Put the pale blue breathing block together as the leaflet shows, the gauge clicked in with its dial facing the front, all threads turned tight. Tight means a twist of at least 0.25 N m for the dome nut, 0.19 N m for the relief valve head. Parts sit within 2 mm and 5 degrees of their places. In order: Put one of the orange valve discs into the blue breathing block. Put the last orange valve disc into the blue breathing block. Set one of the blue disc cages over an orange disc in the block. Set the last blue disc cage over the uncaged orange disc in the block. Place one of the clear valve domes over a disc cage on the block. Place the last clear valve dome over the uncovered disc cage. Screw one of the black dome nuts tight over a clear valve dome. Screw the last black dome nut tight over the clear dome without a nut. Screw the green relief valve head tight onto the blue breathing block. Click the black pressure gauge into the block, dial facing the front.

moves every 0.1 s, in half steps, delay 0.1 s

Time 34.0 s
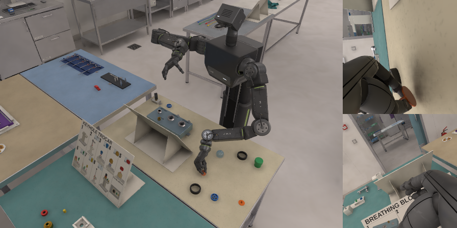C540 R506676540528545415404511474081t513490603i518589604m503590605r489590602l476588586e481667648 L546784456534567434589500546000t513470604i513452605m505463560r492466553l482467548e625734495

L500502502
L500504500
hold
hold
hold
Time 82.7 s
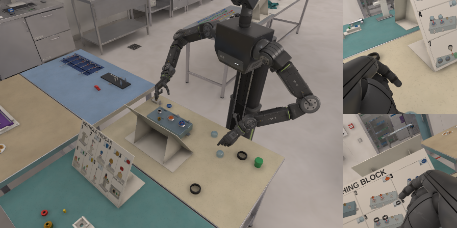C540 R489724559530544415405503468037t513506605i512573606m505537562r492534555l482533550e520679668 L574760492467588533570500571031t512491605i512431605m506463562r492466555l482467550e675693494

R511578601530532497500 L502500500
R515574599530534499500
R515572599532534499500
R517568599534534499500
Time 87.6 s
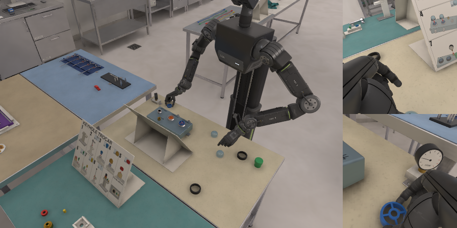C540 R496786613484590459406500535024t513513605i513560605m505537562r492534555l482533550e553697671 L574761492467588533570500572031t512491605i512431605m506463562r492466555l482467550e674693494

Rm500500497l501500498
hold
hold
R500476500i500494499m500500499r500501499l500501499e487484513
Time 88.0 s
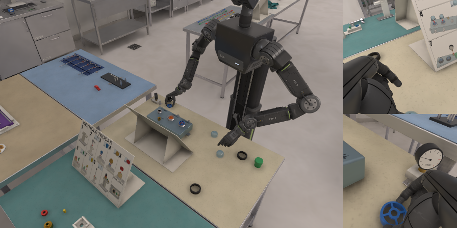C540 R496786613485590459406500535023t514513604i513560605m505537558r492534553l482533547e553697671 L574761492467588533570500572031t512491605i512431605m506463562r492466555l482467550e674693494

R499452494e480470522
R501434470500496500500e474470520
R505432441500492500500e472482507
R506440415500478500500e465494493
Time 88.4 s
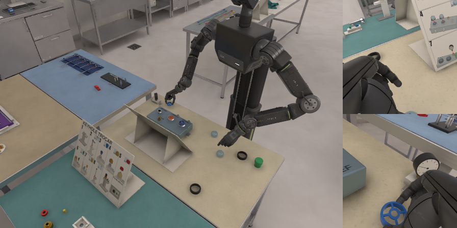C540 R496780611485590459406500534023t513513604i513560605m505537557r492534552l482534547e550693673 L574761492467588533570500572031t512491605i512431605m506463562r492466555l482467550e674693494

R505448403500466500500e459498486
R506456391500460500500e456506476
R505458383498458500500
R507462381498456498500
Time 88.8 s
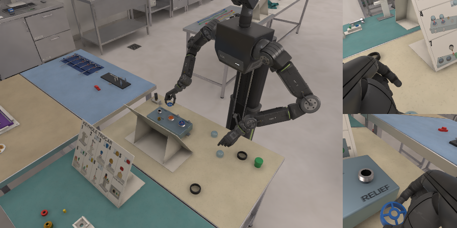C540 R497770595492590458402499518023t513513604i512560605m505537557r492534552l482534546e543693671 L574761492467588533570500572031t512491605i512431605m506463562r492466555l482467550e674693494

R507466383498456498500
R506474393500460500500
R505484405500468500500
R503500427498480500500
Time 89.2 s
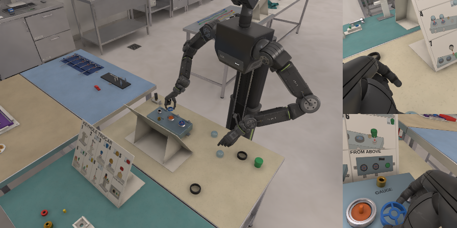C540 R499764574503590457400500492023t513513604i512560605m505537557r492534552l482534546e535697663 L574761492467588533570500572031t512491605i512431605m506463562r492466555l482467550e674693494

R504512451
R502512476
hold
hold
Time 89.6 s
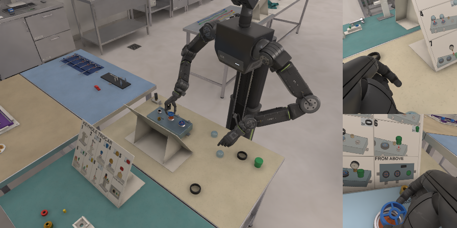C540 R499765563507590457401500484023t513513604i512560605m505537557r492534552l482534546e534701656 L574761492467588533570499572031t512491605i512431605m506463562r492466555l482467550e674693494

hold
hold
R502500502
hold
R502498504
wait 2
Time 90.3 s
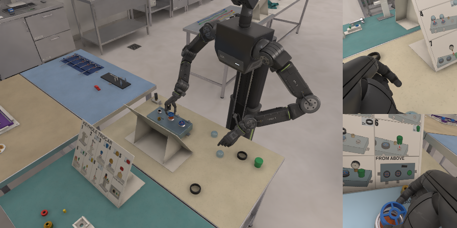C540 R499765563507590457401500484023t513513604i512560605m505537557r492534552l482534546e534701656 L574761492467588533570500572031t512491605i512431605m506463562r492466555l482467550e674693494

hold
R500508500
R500518498e497504492
R500522498
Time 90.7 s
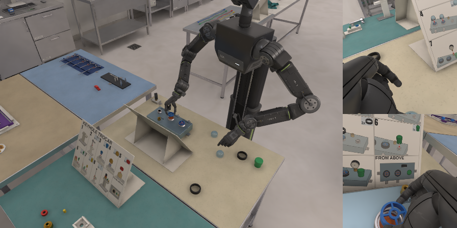C540 R499766563507590457401500484023t513513604i512560605m505537557r492534552l482534546e534701656 L574761492467588533570500572031t512491605i512431605m506463562r492466555l482467550e674693494

R500520500
R502518502
R502516502
hold
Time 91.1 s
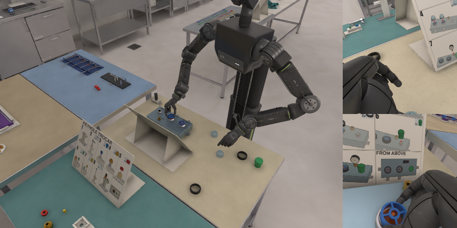C540 R499770563507590457401500484023t513513604i512560605m505537557r492534552l482534546e534703654 L574761492467588533570499572031t512491605i512431605m506463562r492466555l482467550e674693494

hold
hold
Rt500504500i501495499r500500499
Rt500501500i500498500r500500499
R502500502t500499500i500501500r500500501
